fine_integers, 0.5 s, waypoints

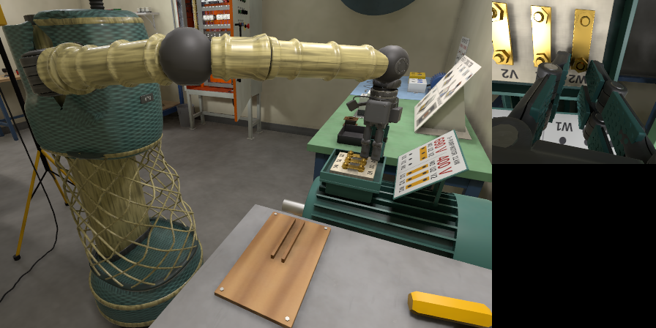R 961 64 92, 0 0 -100, 23 97 0, 20. Base. Camera 979 -737 420, -42 79 -44, 89 45 -3
96092,6412,9190,-3588,-31197,71,2028,0,0,0

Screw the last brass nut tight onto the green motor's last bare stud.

94518,6896,9190,1171,-31417,118,2030,3,-1,2
